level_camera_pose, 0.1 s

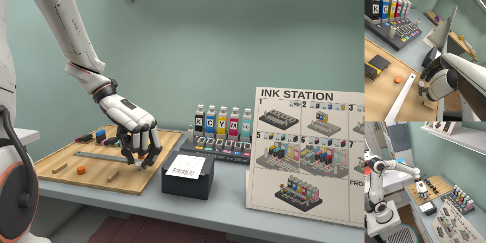R -120 302 631, 0 100 -1, 97 -1 -24, 26, tips 22 43 177, 34 89 178, 9 91 178, -14 57 94, -30 55 84. Base. Camera 347, 1 28 96, 100 -2 0
R470575408500600499597499476026t500500500i500500500m500500500r500500500l500500500 B500500500

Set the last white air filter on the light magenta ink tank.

R470578408500600499597499476019t500503500i500494500m500495500
